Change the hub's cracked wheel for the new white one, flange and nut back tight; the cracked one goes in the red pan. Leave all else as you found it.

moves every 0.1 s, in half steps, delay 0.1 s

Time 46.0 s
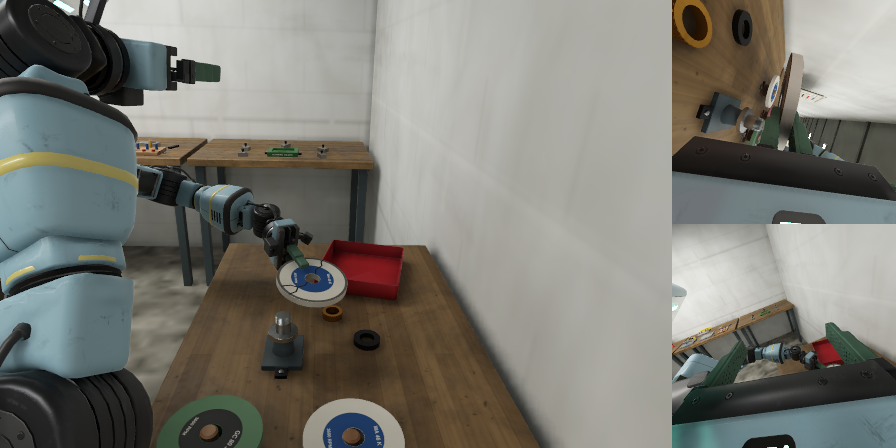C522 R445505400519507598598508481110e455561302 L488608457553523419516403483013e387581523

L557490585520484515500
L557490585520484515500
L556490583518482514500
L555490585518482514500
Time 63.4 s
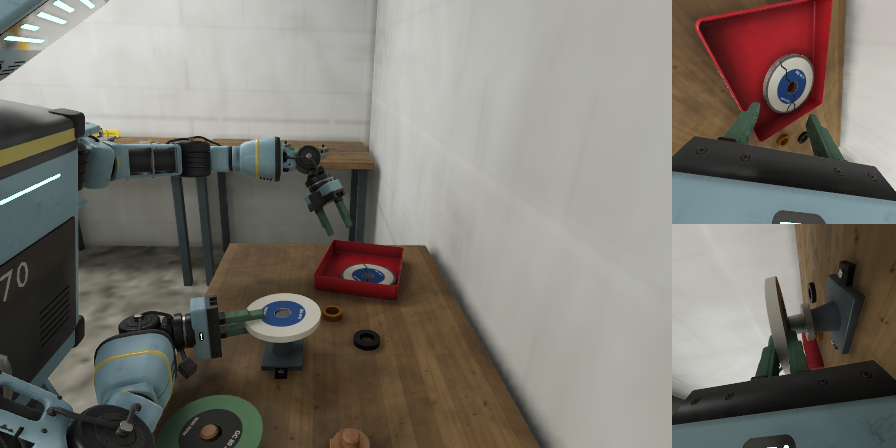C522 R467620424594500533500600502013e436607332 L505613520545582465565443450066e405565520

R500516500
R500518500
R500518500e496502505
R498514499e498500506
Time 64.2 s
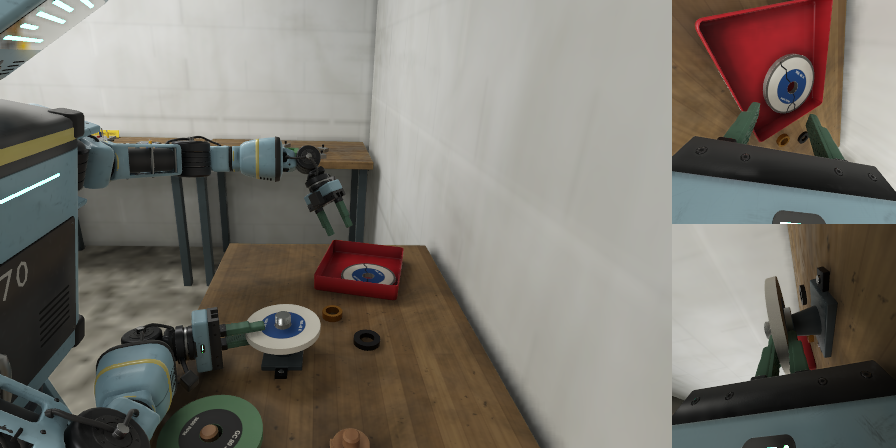C522 R467626424594500533500600502013e435608333 L505613520545582465565443450066e405565520

R496500498 L507506475508508501503
R485500494 L511510455514512502500
R470502489 L514512438520518504500e519492491
R457500484 L518514418524524504500e529490484
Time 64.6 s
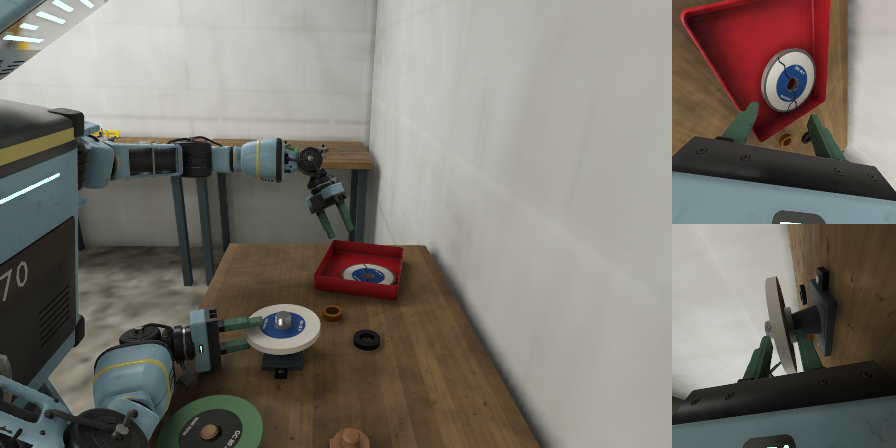C522 R465626424594500533500600502034e434610332 L507615513542585468562448441069e408564518

R452496479 L522516409527526503500
R470476469 L521518405528528501500
R493458460 L520520404528528501504
R514444452498502504500e531472454 L522518403529528499500
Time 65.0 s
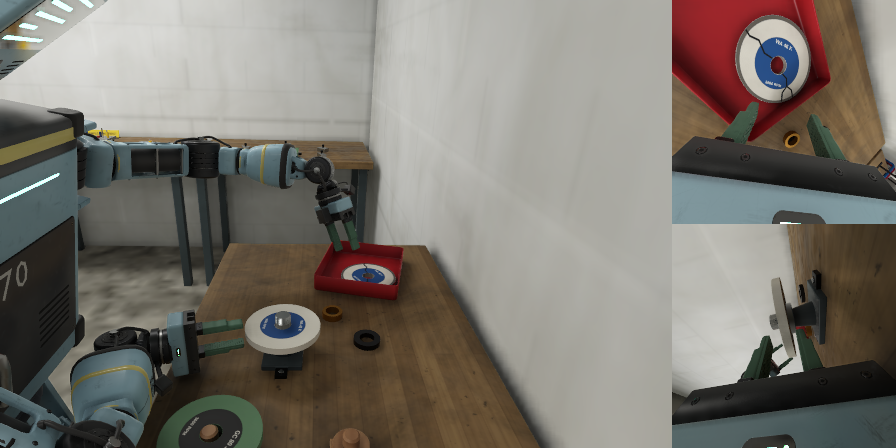C522 R457623418594500533500600502034e435610327 L511619494535591479549463421073e416564513

R527442442495502511508e535464443 L523518401527528498500
R537452433492500523500e533460427 L520518402525528498500
R544466423488500532507e528458414 L519516401524528495503
R546474419485500539500e521452411 L519516401523528492500
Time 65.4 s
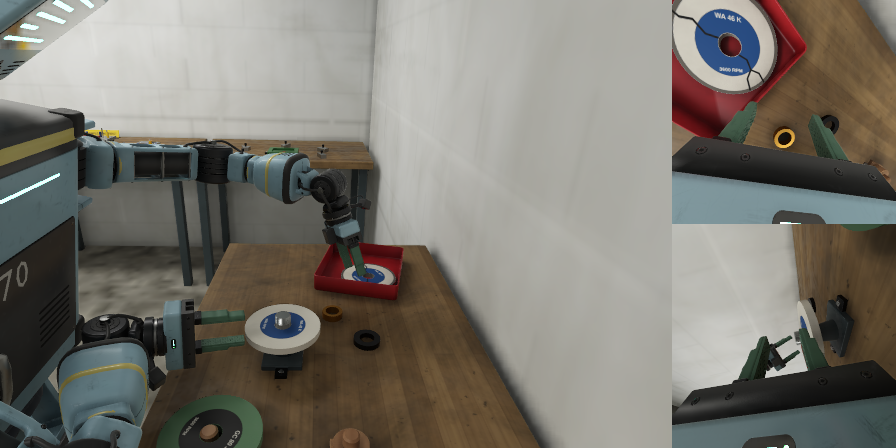C522 R463612405594513533487599497047e441602312 L515622473533594490530480407076e426564503

R544476419484500541506e516446411 L517516401521530492500
R542476418486500542500e513440414 L517516401517530490500
R541480420486502542505e509438419 L516518402516530487500
R535480428486500538500 L514516412514526487500
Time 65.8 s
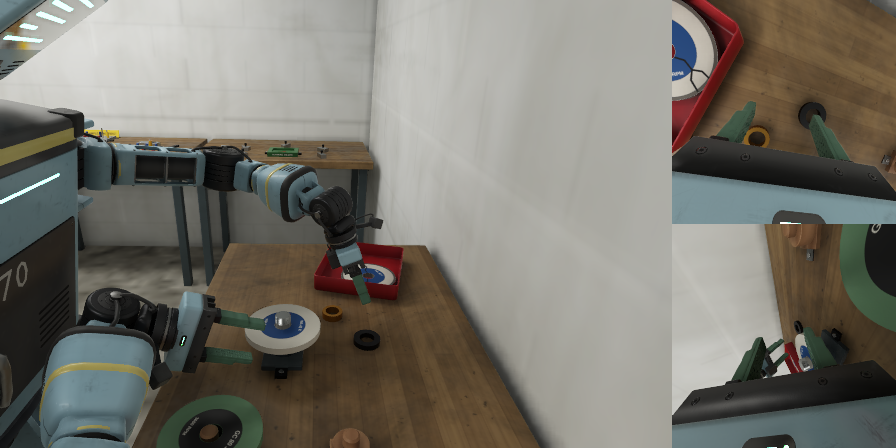C522 R473607387585544530459590486058e444589294 L519626451538593496508493401076e434566493

R529482438488500532500 L511516429511520490500
R522490455492500525500 L506532457505512493500
R514492473495500517500 L504542480502506496500
R507496488 L502540496
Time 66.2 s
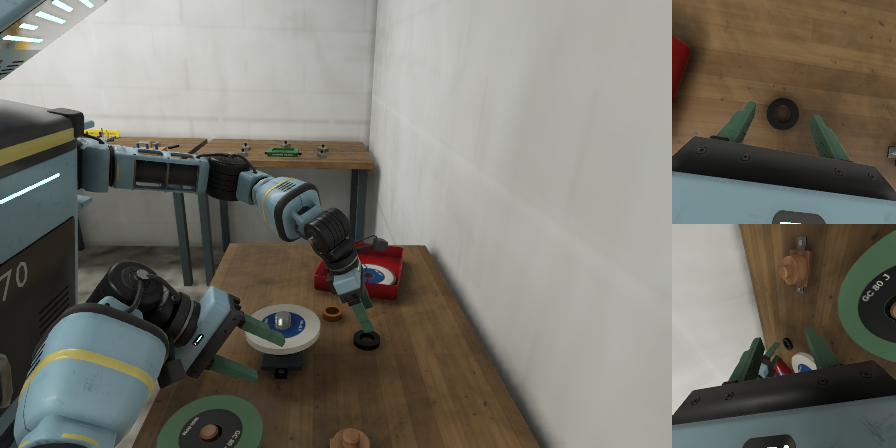C522 R479604375574563526441578479058e444581284 L521631438543590498495500400076e437569486

L501530498
L499518502500500500500
hold
hold
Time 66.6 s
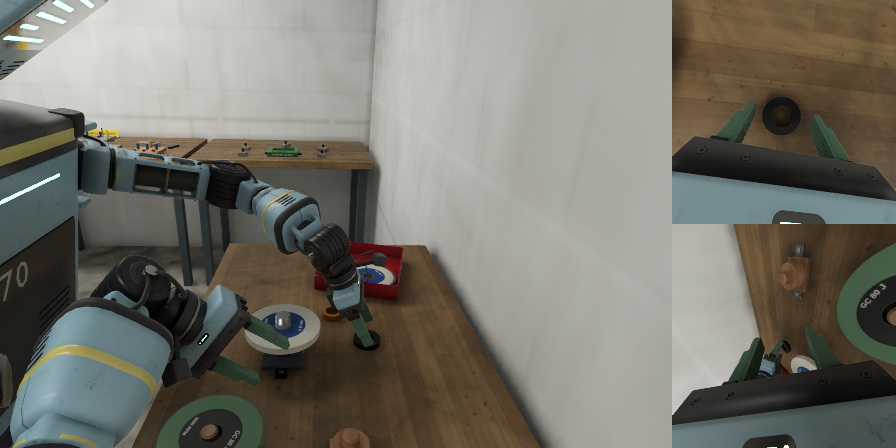C522 R479603374572564526439577479058e444580284 L521637438544590497494500400076e437571485

L500500500
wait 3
L500512500
L502522501
L500526500
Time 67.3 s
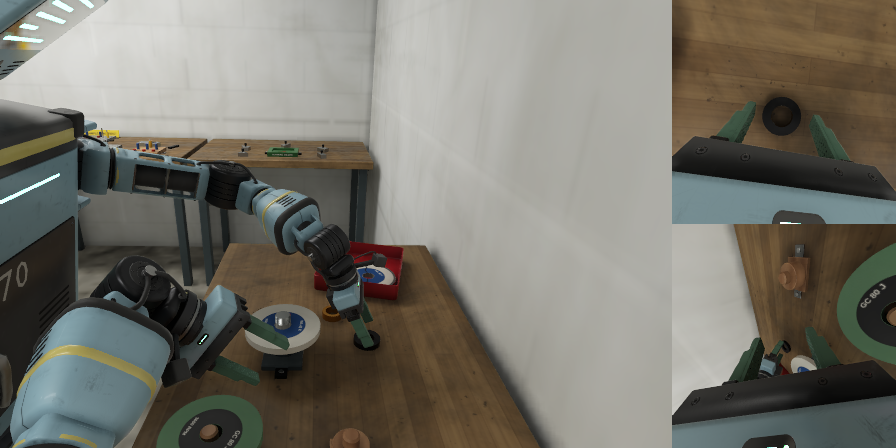C522 R479603374572564526439577479058e444580284 L521639438544590497494500400076e437572485

L500518500
L500512500
hold
hold
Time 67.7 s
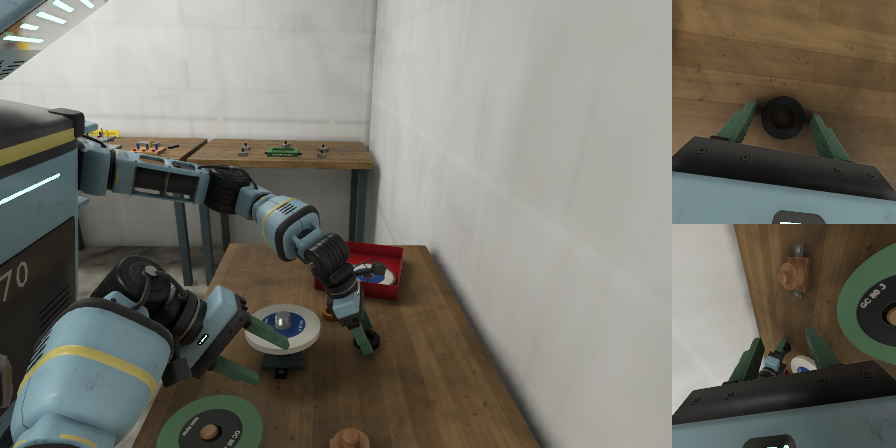C522 R479603375572564526439577479058e444580284 L521642438544590497494500400076e437574484

L500498500500500500471
hold
hold
hold
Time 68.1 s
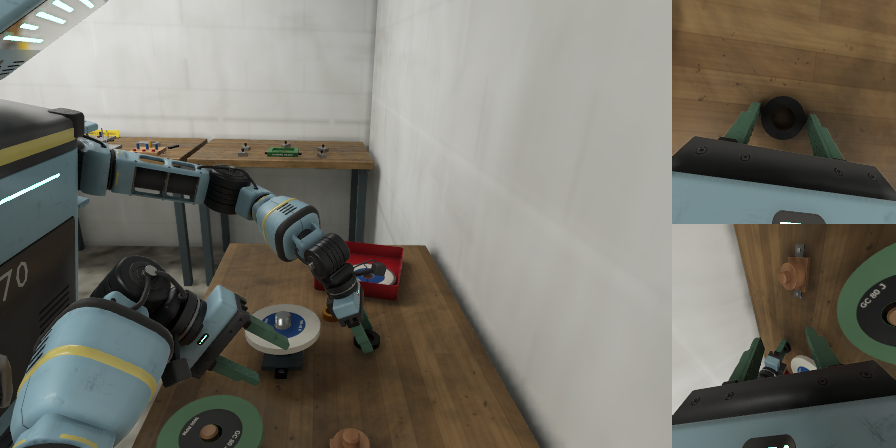C522 R479603375572564526439577479058e444580284 L521642438544590497494500400056e437574484

hold
hold
L500486500500500500490
L500470500
L501448498
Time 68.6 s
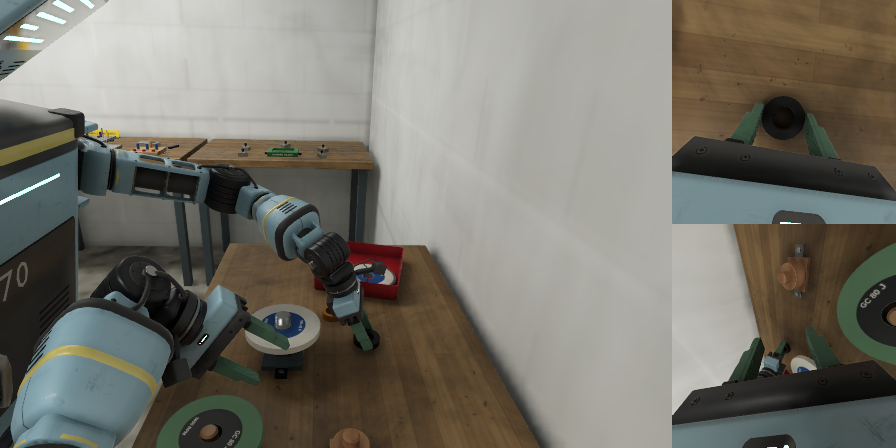C522 R479603375572564526439577479058e444580284 L522639438544590497494500400056e437572485

L500434500e503462512
R498500499 L500416500
L496412500
L486422496500502500500
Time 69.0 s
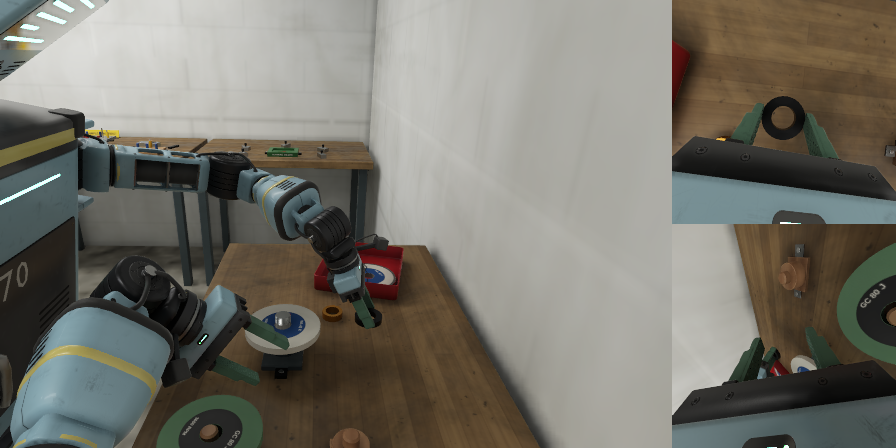C522 R479603374572564526439577479058e444580284 L521623438544590497494500400056e438564488

R500500500 L475438493
L461458490500504500500
L450474485500504500500
L438490482500506500500
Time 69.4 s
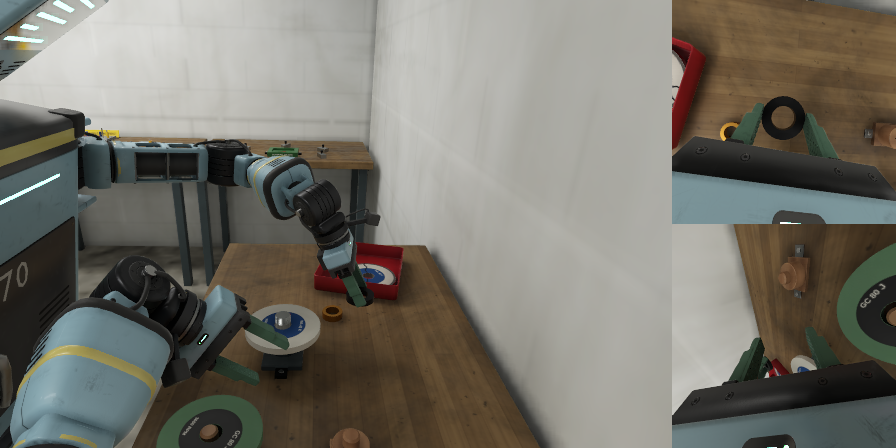C522 R479603374572564526439577479058e444580284 L513613435544590496491500400056e435560493

L430498481500506500500
L426504479499506502500
L426504479499506502500e483496523
L426504479500506500500
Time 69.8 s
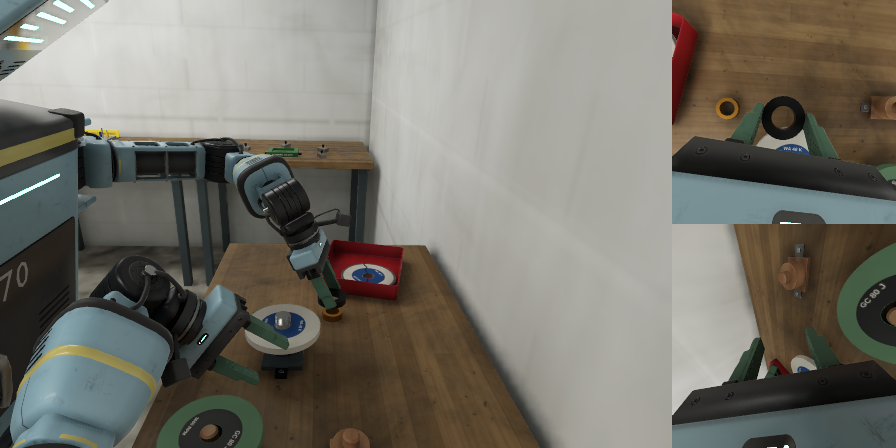C522 R479603374572564526439577479058e444580284 L498613431543590494487500401056e431560499

L426502479500506500500
L426502479499506502500
L432502481499506502500
L447502486500506500500
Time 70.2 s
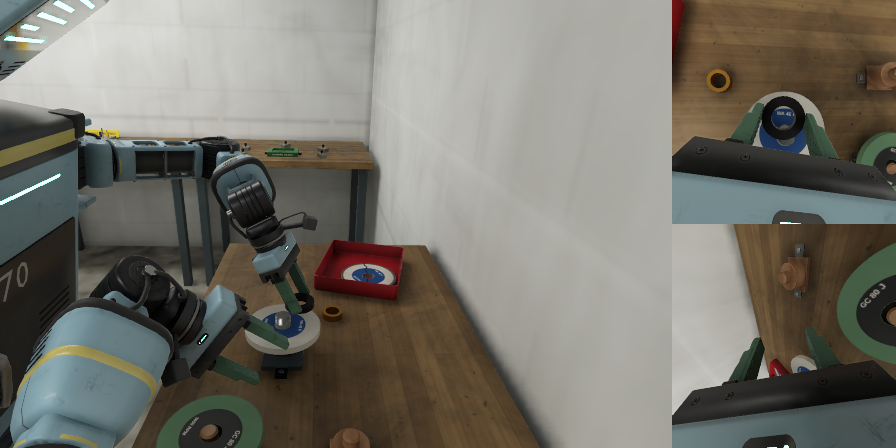C522 R479603374572564526439577479058e444580284 L483614427543590492483500402056e428560502

L465502491
L485500496
hold
hold
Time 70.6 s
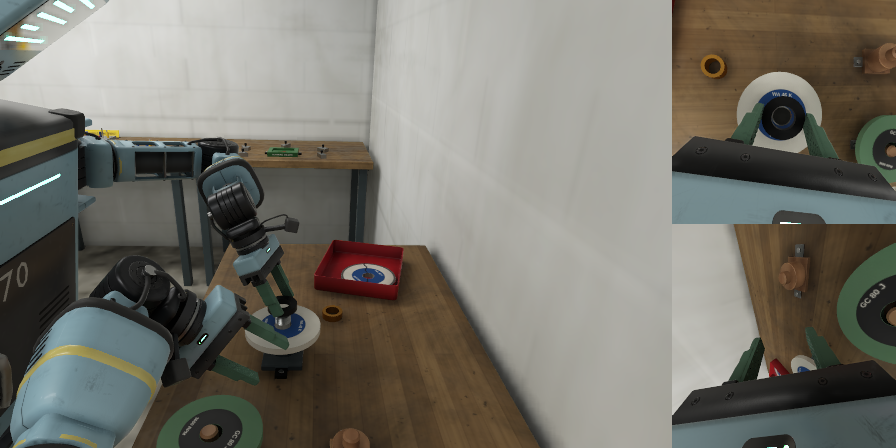C522 R479603374572564526439577479058e444580284 L478614426543590492481500402056e427561503

hold
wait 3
L500508500
L498516499
L498518499
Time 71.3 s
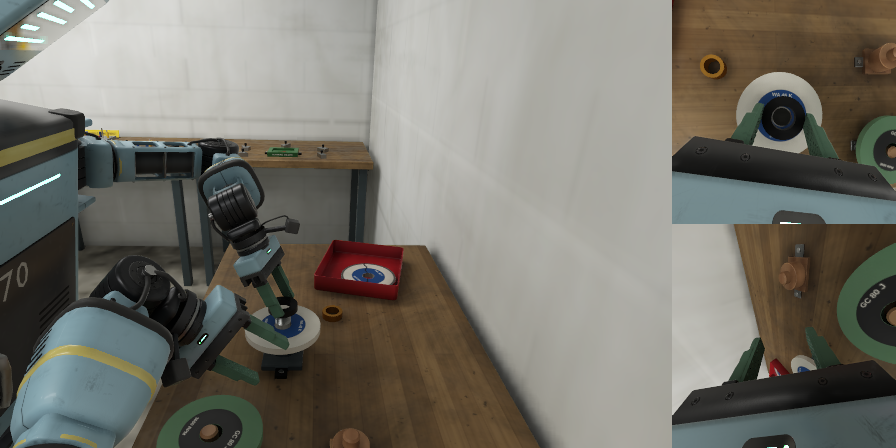C522 R479603374572564526439577479058e444580284 L478616426543590492481500402056e427562503

L500516500e501500498
L500516500
L500516500
L498520499
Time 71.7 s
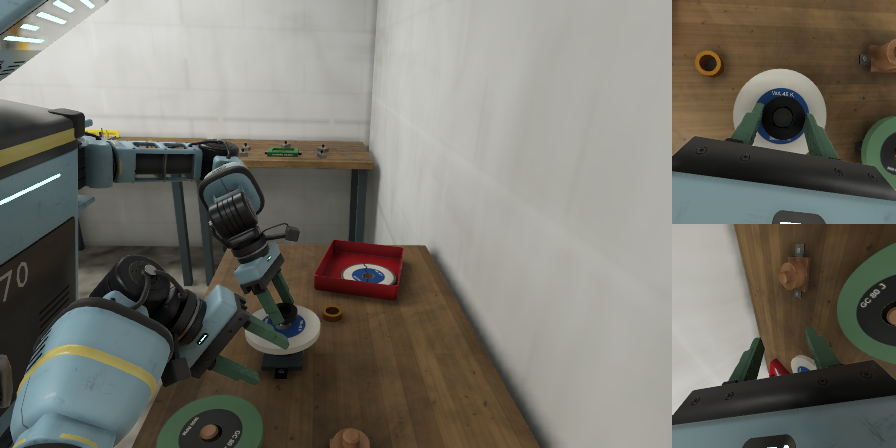C522 R479603374572564526439577479058e444580284 L478620426543590492481500402056e427563502

L500518500
L500516500
L498514499
L498508499
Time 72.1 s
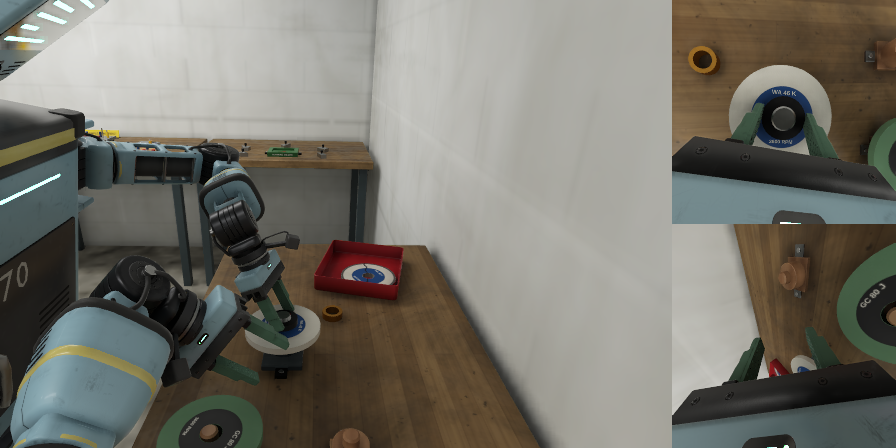C522 R479603374572564526439577479058e444580284 L478623426543590492481500402056e427565502

L500502500
hold
hold
L500502500500500500520
hold
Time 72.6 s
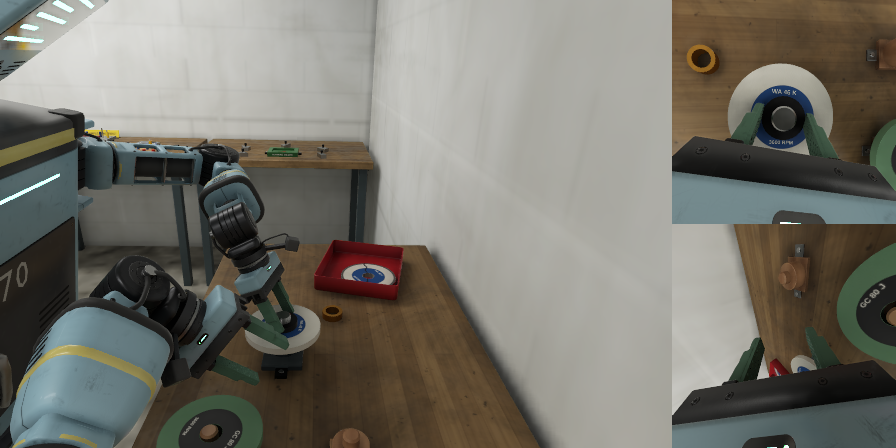C522 R479603374572564526439577479058e444580284 L478624426543590492481500402058e427565502

hold
hold
L500490500
L500476500
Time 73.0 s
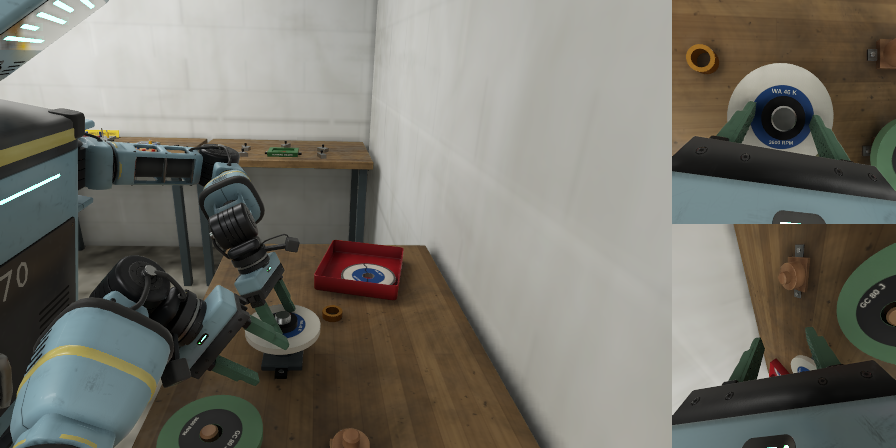C522 R479603374572564526439577479058e444580284 L478623426543590492481500402076e427565502

L501464503
L504456506501500503500
L515460522501496509500
L530476546500490515500
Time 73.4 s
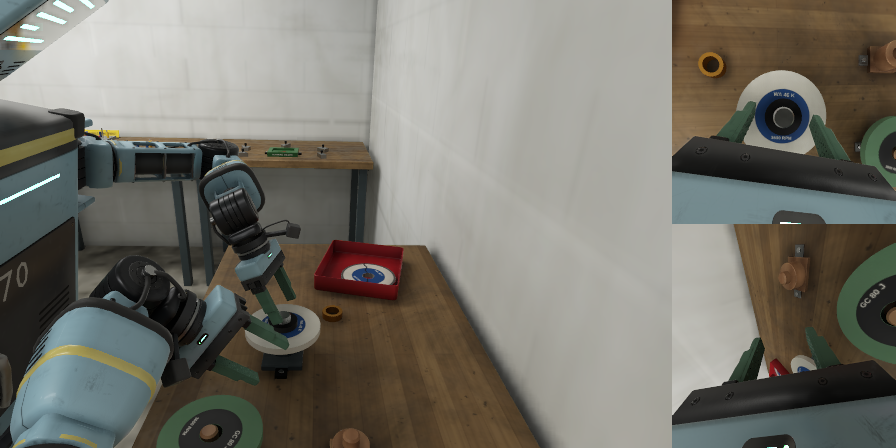C522 R479603374572564526439577479058e444580284 L479615428541591493482500402076e427561503

L544490565500488520497
L549496573501486522500
L552498577501484522500e500484500
L552498577501484522500
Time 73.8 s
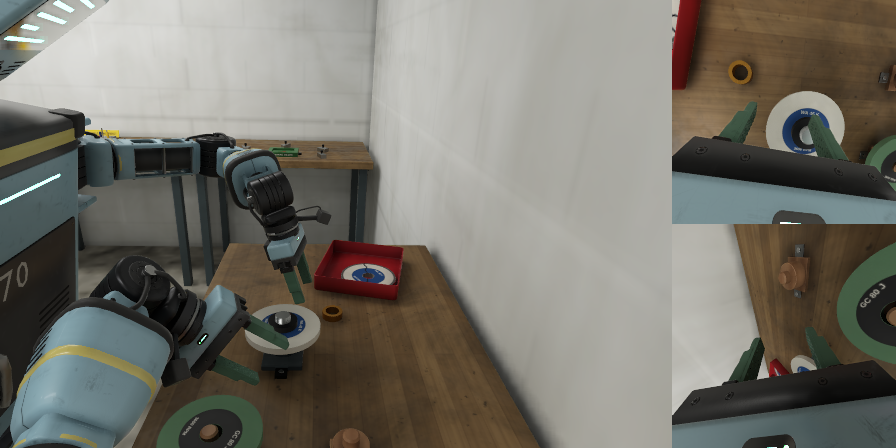C522 R479603375572564526439577479058e444580284 L489614443526596496493498400073e426558505

L551500574501486522496
L546508570501486522500
L538516558502486520500
L527530542503490514500
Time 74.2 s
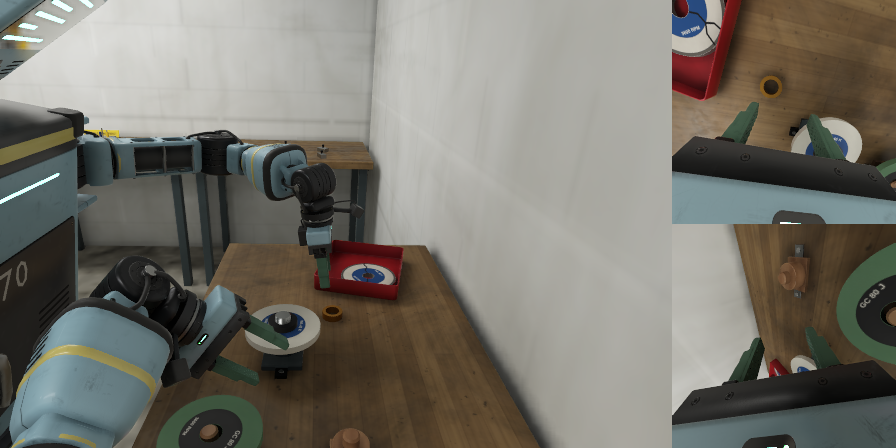C522 R479603374572564526439577479058e444580284 L499615457510599499504498400069e429557501

L516546524502494510500
L507558514501494507500
L502564505499494506500
L499570502499496506500
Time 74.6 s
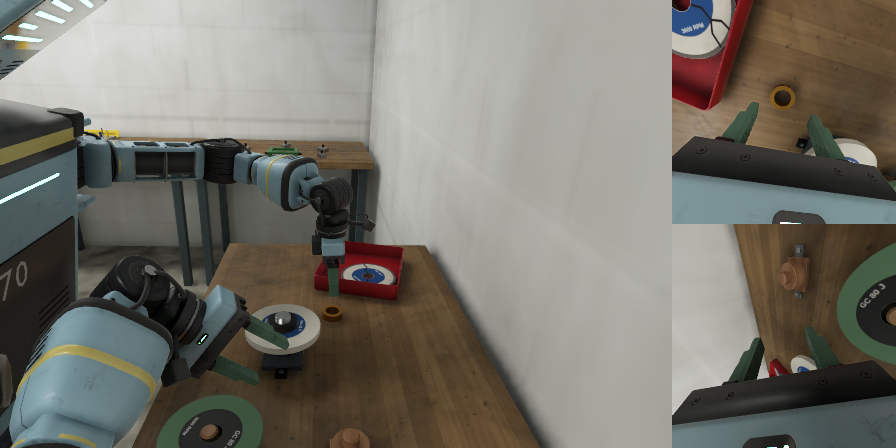C522 R479603374572564526439577479058e444580284 L501627461503600500508499400069e431562497

L500562500500498504500
L500546500501498503500
L500526500502498501500
hold
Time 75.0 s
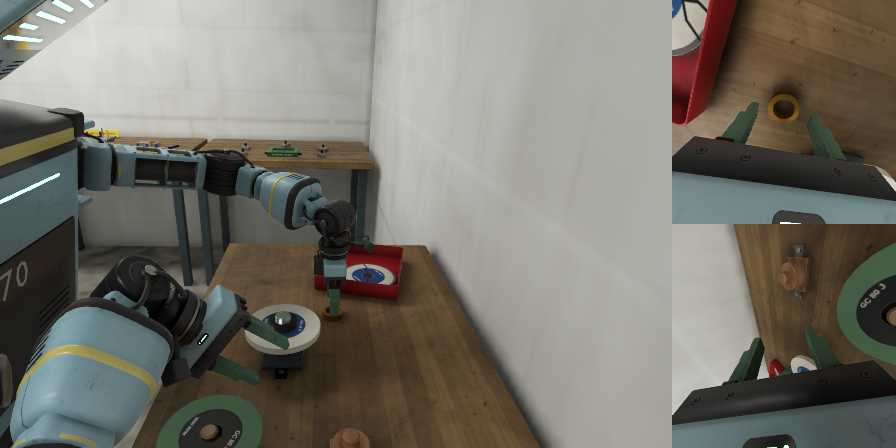C522 R479603374572564526439577479058e444580284 L501637461501600500510500400069e433567495

hold
hold
hold
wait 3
L500514500
